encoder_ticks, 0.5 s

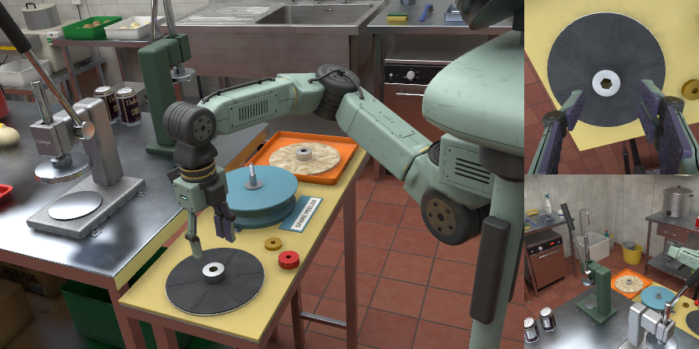R joints 14 110 -78 104 113 -97 -92, 569 310 94, 0 -1 -100, 9 -100 1, 61. Torso joints 586. Camera -130 746 670, 68 -56 -48, -68 -73 -10
2204,3302,1165,3230,3332,946,1005,61,586

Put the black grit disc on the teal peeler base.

2198,3286,1136,3250,3308,979,1018,61,584
